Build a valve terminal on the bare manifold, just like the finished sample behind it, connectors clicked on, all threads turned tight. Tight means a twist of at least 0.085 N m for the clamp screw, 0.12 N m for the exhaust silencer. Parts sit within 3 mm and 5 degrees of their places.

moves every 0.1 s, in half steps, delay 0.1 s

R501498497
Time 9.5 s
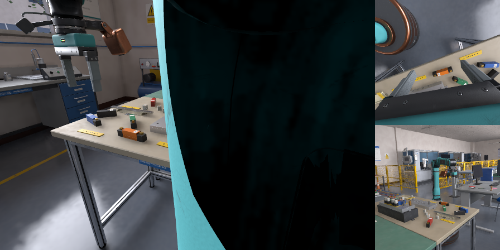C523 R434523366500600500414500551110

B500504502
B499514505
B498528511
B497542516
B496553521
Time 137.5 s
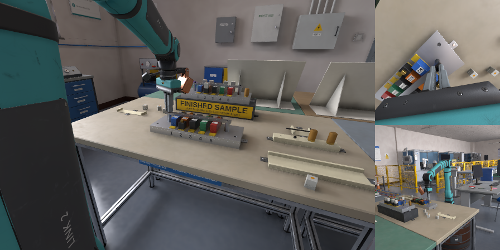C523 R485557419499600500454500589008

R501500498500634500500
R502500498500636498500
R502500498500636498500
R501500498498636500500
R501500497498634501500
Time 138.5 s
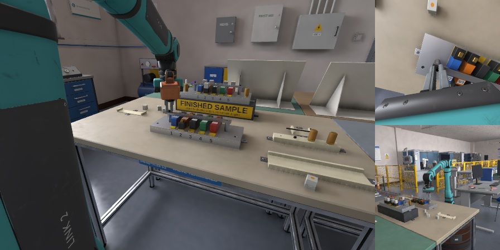C523 R485557419500600501599500511008

hold
hold
R500500496500500500510
R500500496500500500509
hold
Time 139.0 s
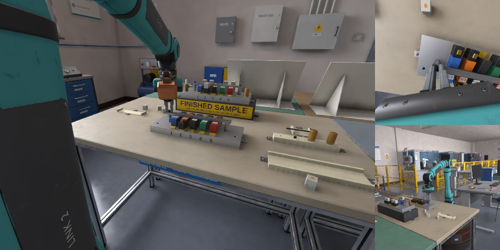C523 R485557419500600500600500509018

hold
R500498498500492500500
R500496498500454500500
R500496498500410500500
R500496498500378500500
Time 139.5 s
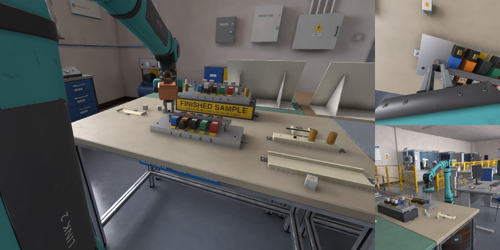C523 R485557419500600500597500524017

R501498498500368500500
R501498498500366500500
R500498497500364500500
R499498498500364500500
R499498498500366500500
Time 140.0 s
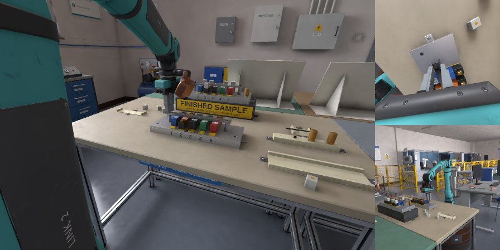C523 R485557419500600500530500595017

R500498498502366500500
R500498498502366500500
R500496498502366500500
R501496498500366500500
R501498498500366500500
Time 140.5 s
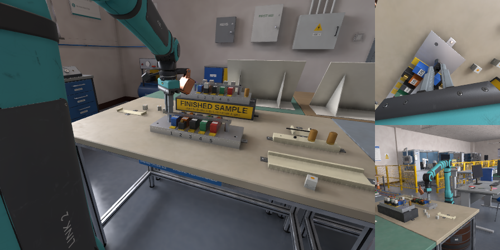C523 R485557419500600500433500574017

R500498497500366500500
R501498497500366500500
R499496498500366500500
R500498498500366502500
R500498498500366502500
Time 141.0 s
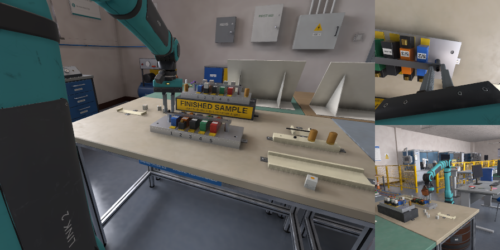C523 R485557419500600500402500480017

R501498498500366500500
R501498498500366500500
R500498497500366500500
R500498497500366500500
R499496498500366500500
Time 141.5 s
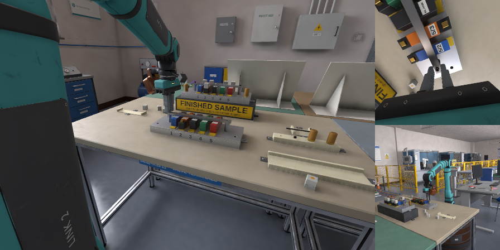C523 R485557419500600500468500405017

R500496498500366500500
R500498500500366500500
R500498498500366500500
R501498498500366500500
R501498498498372499500
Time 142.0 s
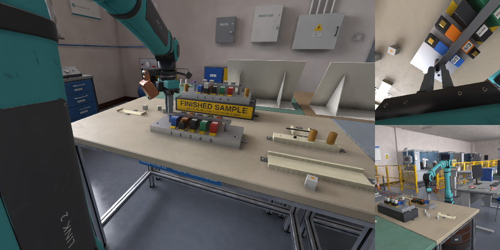C523 R485557419500600501566500425017

R501498499499412499500
R500498500500456500500
hold
hold
hold
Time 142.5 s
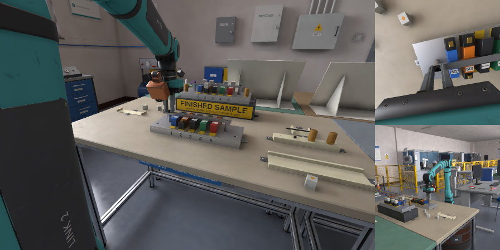C523 R485557419500600501594500466017

R501498497500500500483
hold
hold
hold
R501498497500526500500
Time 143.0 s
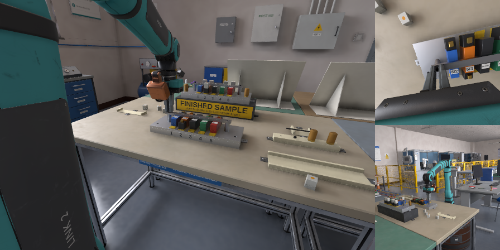C523 R485557419500600500594500466008

R501498497500570500500
R501498497500610500500
R501498497500630500500
R500498497500634500500
R500498497500634500500
